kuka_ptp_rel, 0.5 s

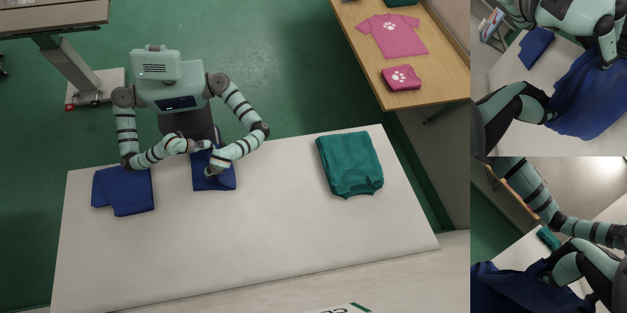R joints 77 20 -39 111 95 -82 26, 397 141 204, 0 34 -94, 3 94 34, 1, tips 12 26 104, 18 40 105, 3 41 107. L joints 83 48 -35 93 140 -133 22, 520 147 202, -1 34 -94, -4 94 34, 0, tips 14 -38 103, 18 -50 105, 5 -48 104. Torso joints 170. Base. Camera 828 179 1147, -37 6 -93, 17 99 0

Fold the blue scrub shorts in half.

R: PTP_REL {A1 -12.76, A2 5.23, A3 4.23, A4 6.92, A5 0.53, A6 2.24, A7 -9.00}
R: GRIP(0.0)
L: PTP_REL {A1 0.50, A2 -8.61, A3 -4.32, A4 -1.83, A5 -8.31, A6 0.10, A7 3.57}
